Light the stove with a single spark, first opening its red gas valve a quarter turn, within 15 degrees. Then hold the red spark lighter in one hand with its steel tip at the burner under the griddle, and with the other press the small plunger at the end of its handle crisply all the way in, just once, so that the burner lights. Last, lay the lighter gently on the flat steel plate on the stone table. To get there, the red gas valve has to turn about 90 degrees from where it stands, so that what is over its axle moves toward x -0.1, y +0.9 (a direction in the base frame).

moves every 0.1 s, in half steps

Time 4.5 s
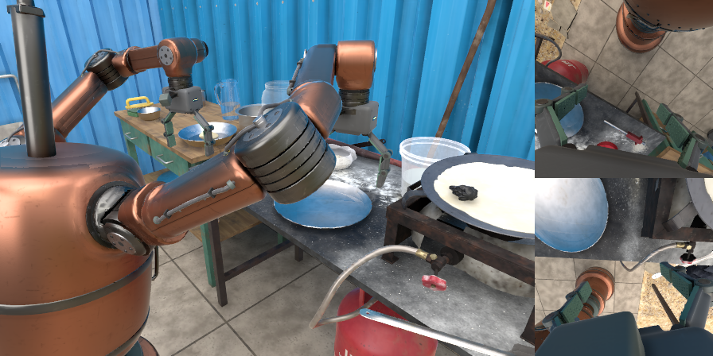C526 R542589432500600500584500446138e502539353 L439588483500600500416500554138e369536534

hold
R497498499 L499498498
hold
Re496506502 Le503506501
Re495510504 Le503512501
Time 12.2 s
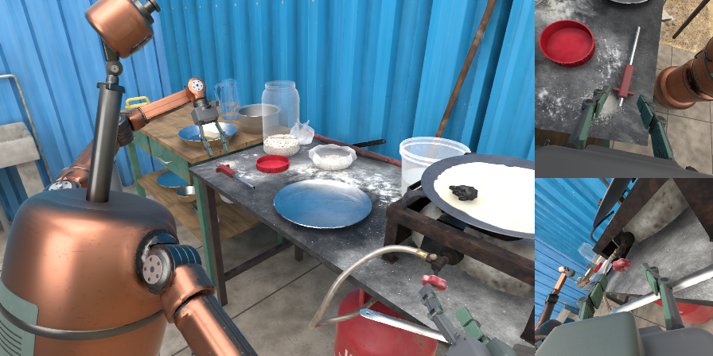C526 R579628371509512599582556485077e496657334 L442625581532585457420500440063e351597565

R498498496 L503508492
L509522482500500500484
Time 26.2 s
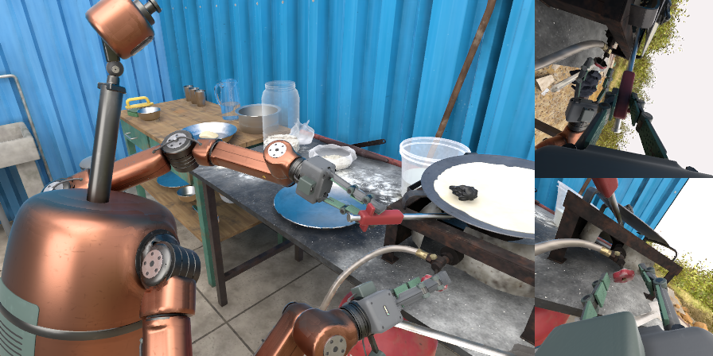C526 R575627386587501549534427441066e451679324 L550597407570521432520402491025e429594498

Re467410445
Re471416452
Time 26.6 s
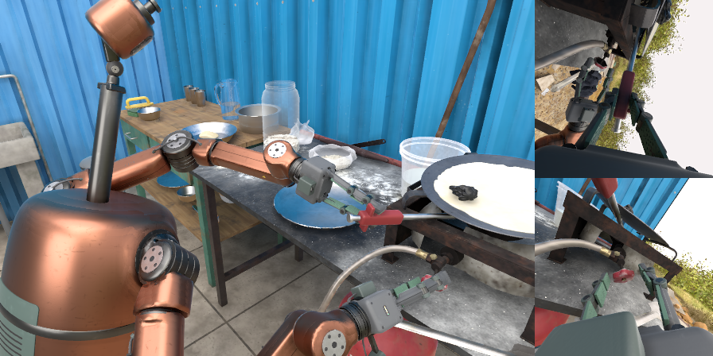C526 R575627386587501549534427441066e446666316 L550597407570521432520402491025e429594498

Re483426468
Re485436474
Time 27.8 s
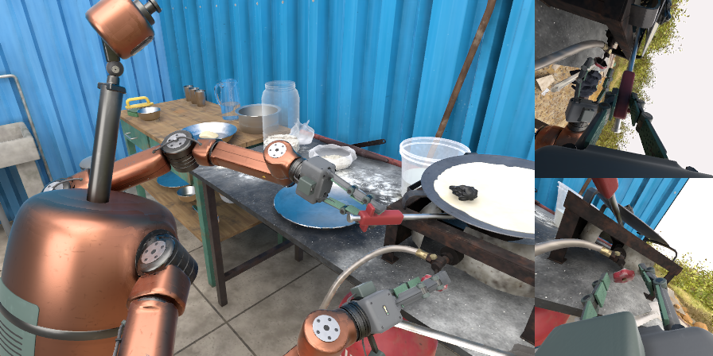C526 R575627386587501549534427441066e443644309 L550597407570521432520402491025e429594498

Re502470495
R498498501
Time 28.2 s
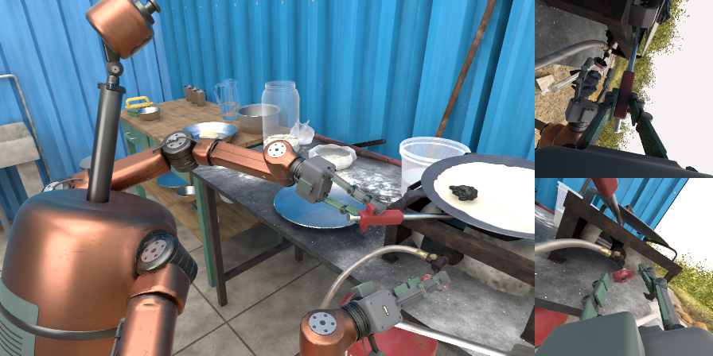C526 R575627386587501549534427441066e443641308 L550597407570521432520402491025e429594498

hold
hold
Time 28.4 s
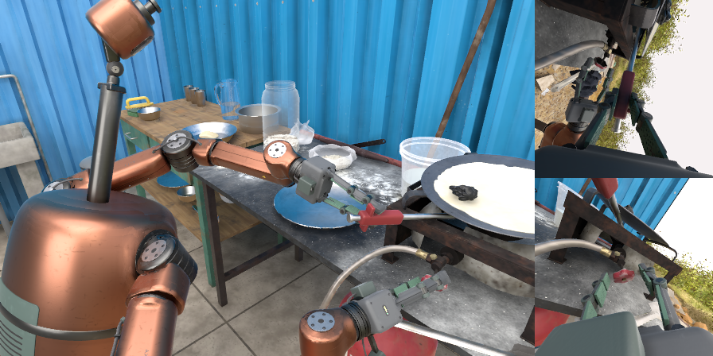C526 R575627386587501549534427441066e443640308 L550597407570521432520402491025e429594498

R490494498497498499460e492484497 L510500502
R465484492495496498460e465482497 L538506511
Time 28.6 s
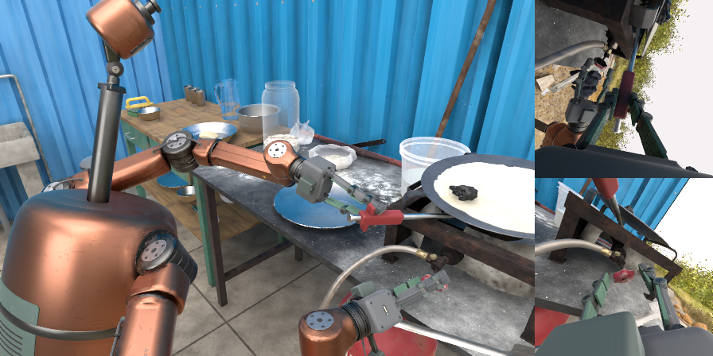C526 R574627386587501549534427441064e443639308 L550597407570521432520402491025e429594498

R439470489488492494460e438478496 L568510517
R421454497480486490460e430476498 L580514520
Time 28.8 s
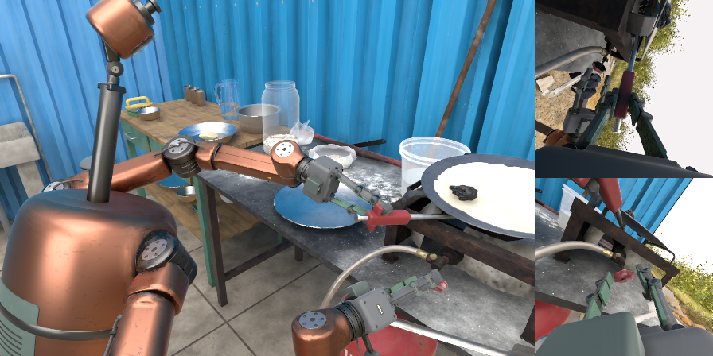C526 R572626385587501550534425443054e439637307 L554598408570521432520403490025e430597494

R415442512473480484460e433472498 L576514520
R416434524465476481460e446470499 L559512517
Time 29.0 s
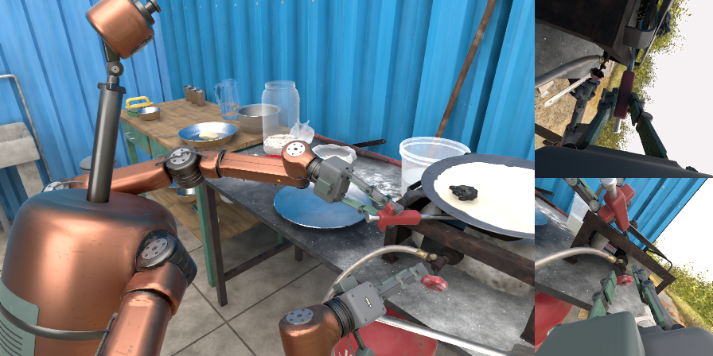C526 R564620385584501555533420451032e434635307 L561599410569521431520403490025e433602486

R417432530462474480463e456470501 L539506513e513540410
R421430535461472479500e465468501 Le506524442
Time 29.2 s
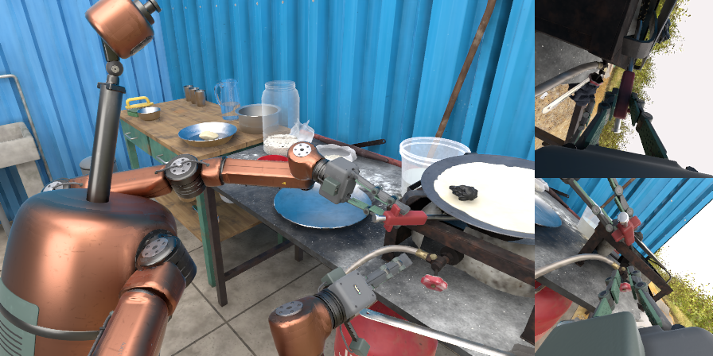C526 R559617387581502559532415459019e430632307 L564600410570521431520403490025e434606478

R423428539461472479500e474466501
R429428542461472479500e485462501 L503494501
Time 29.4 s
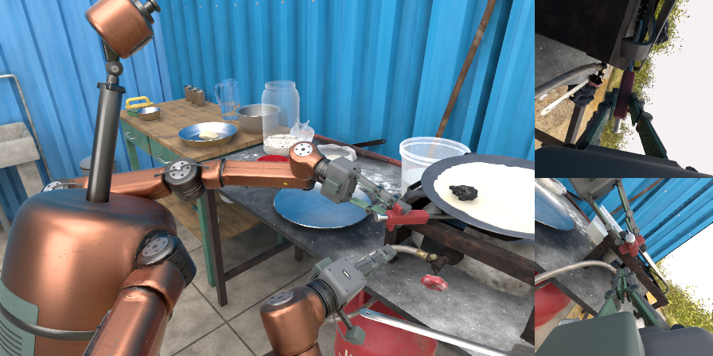C526 R552610391576505565529408473000e427629307 L565600411570521432520403491025e435607475

R435426544461472479500e497462499
R438426547461472479500e513472498
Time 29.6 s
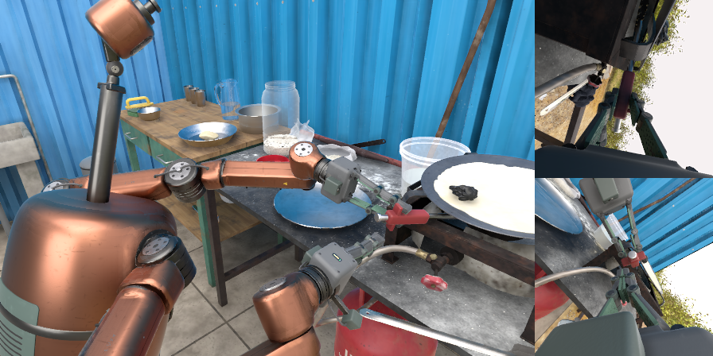C526 R547605394571508569526405484000e426626307 L565600411570521432520403491025e435607474

R448430544464474480500e530484497
R468444540470478483500e545492497
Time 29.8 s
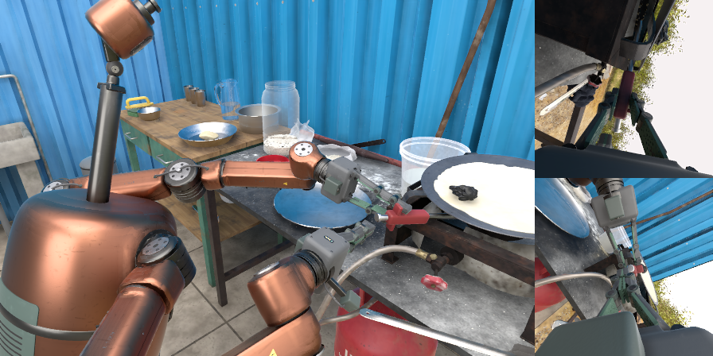C526 R544601396568510572522403493000e428624307 L565600411570521432520403491025e435607474

R489460534477482489500e556494496
R509478524e556502496
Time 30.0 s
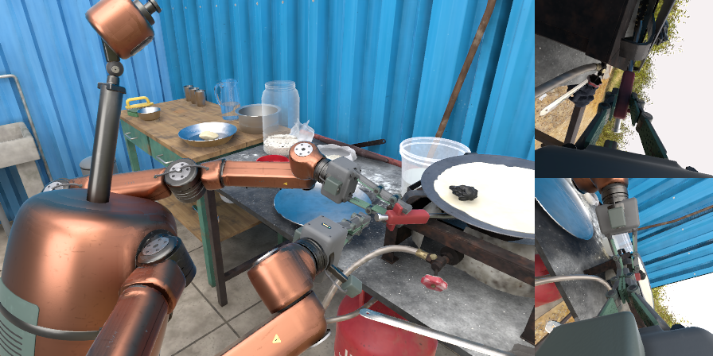C526 R542597399565513575519402501000e431623307 L565600411570521432520402491025e435607474

R517490516494494496500
hold
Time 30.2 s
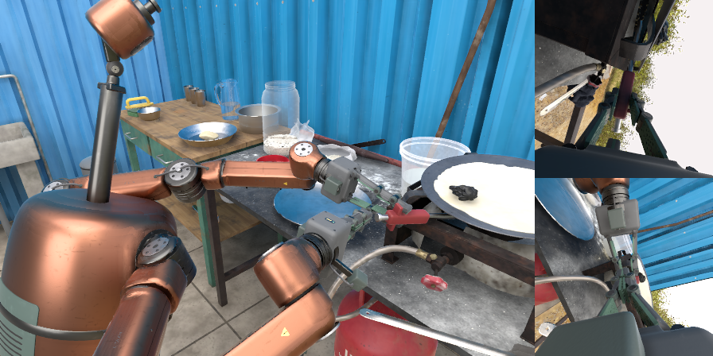C526 R544596401563515576518402504000e435623307 L565600411570521432520403491025e435607474

hold
hold
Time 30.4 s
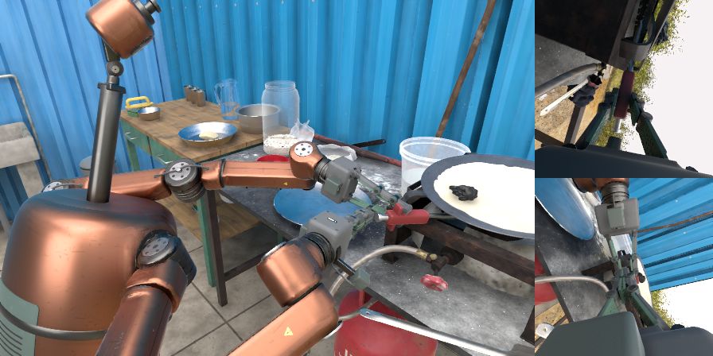C526 R544596401563515576517402504000e437623307 L565600411570521432520402491025e435607474

hold
R500500500
hold
R511502504e518506500 L494500496498502501500
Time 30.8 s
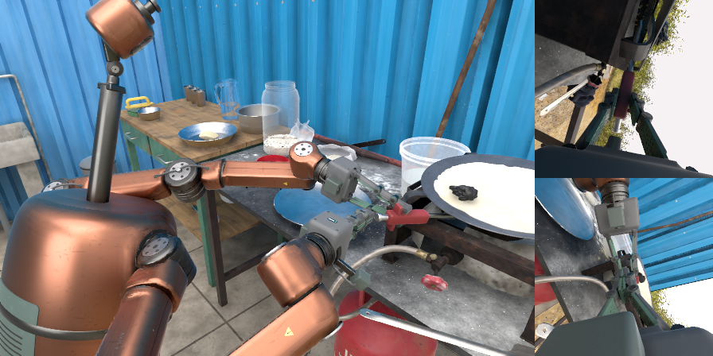C526 R545596401563514576517402504000e437623307 L565600411570521432520402491025e435607474

R545508516e563520501 L482500480498508501500
R572514526e598528507 L470500470496514500500
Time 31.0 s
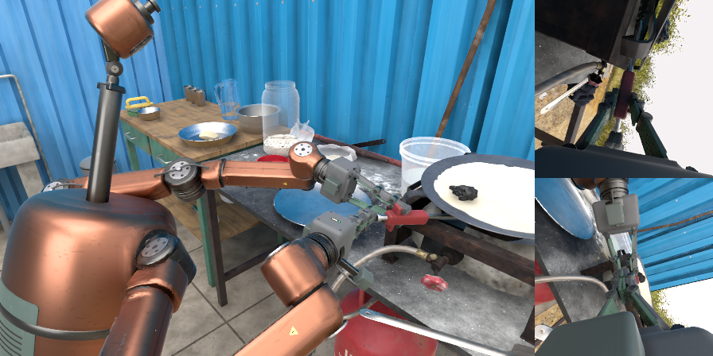C526 R546596402563514576517402504000e439624307 L565600410570521431520402491025e435607474

R568512523e589526506 L473500471
L470500465498514501500
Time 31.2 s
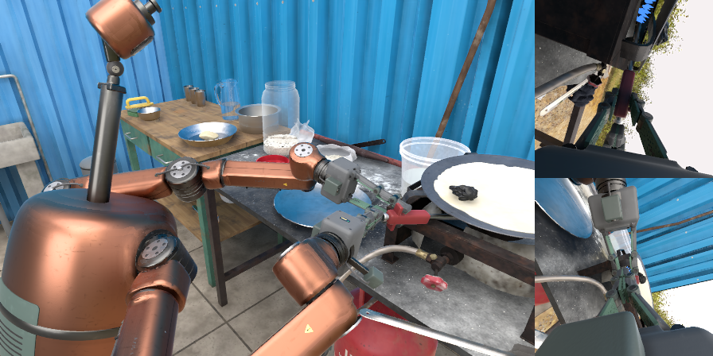C526 R551597403562514577517402504000e446627307 L565600411570520432519402492026e435607476

R536506510
L468498464
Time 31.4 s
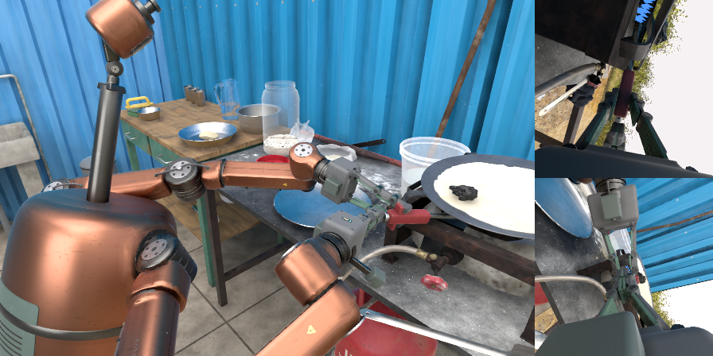C526 R551597403562514577517402504000e447629307 L565600411570520432519402492026e435607475

hold
hold
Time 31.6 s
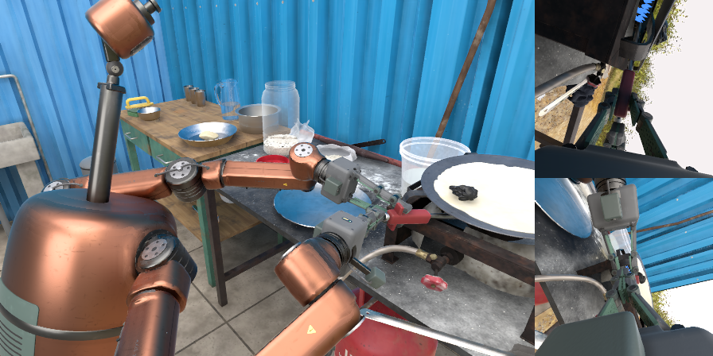C526 R551597403562514577517402504000e447629307 L565600411570520432519402491026e435607475

R490500498 L483500484499508503500
R457492485 L494498496501502502500e500492500
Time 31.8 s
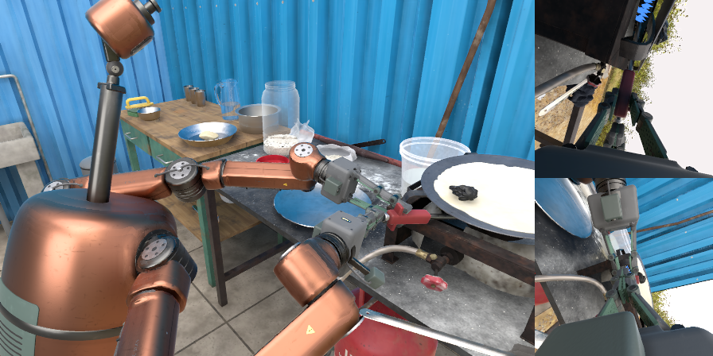C526 R550597403562514577517402504000e447629307 L565600411570520432519402491026e435607475

R447490476 L493498499501500502500e495480522
R453488467 L482492500e493464554
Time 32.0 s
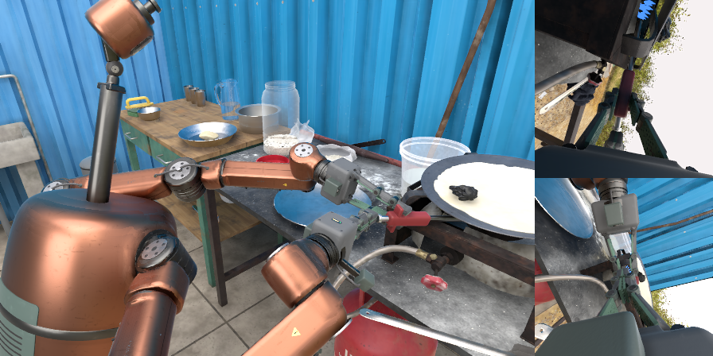C526 R546596401563514576517402504000e442629307 L564600409570521431520402491026e435607474

R456486450 L462486500
R452482426499500498540 L438482491
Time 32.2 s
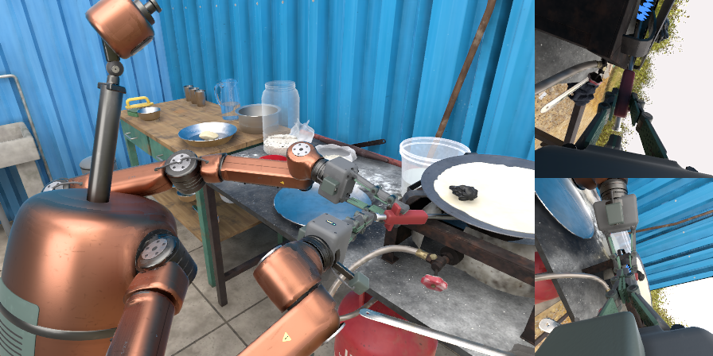C526 R544596399563515576517402504000e439631307 L564600410570521432520402491026e434603480

R449470400500500500540 L407476477
R446460386499500498540 L384472471
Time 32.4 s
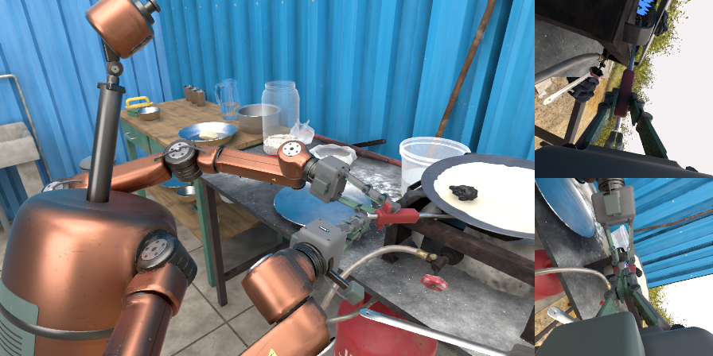C526 R540594392564514576517402504003e434634307 L558598409571521432520402491026e432598490

R451454382500498500540e456520505 L368472465
R455450386500498500540e467510505 L359474463
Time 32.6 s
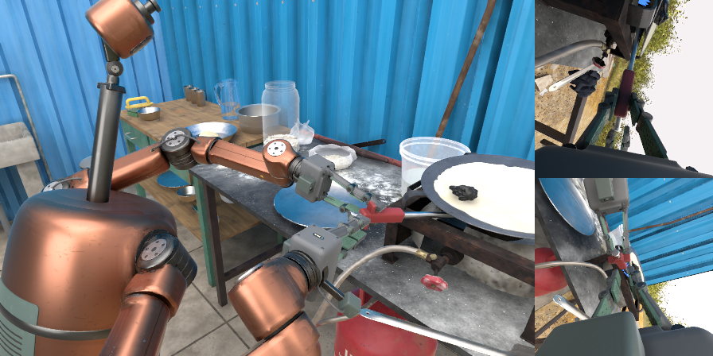C526 R536591383564514576517402504019e430635307 L549596407571520433520402491026e428592498

R464456404500498500540e477502502 L357476473503504501500
R473466429500500500540e483496501 L360478489508504503500
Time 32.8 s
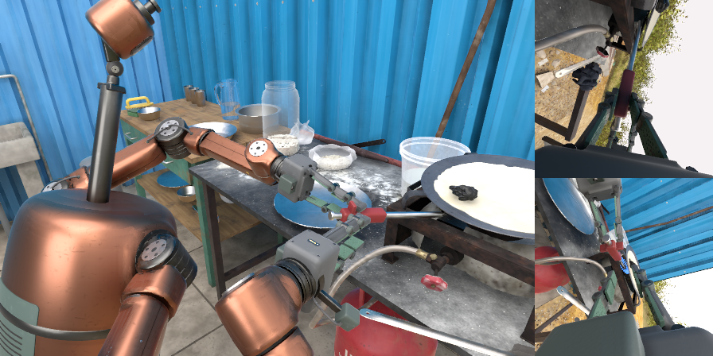C526 R533587373563514576517402504041e428636308 L536593404571520433520402491026e423585505

R482478458500500500532 L369482522515504504500
R490488478 L377486554522504505500
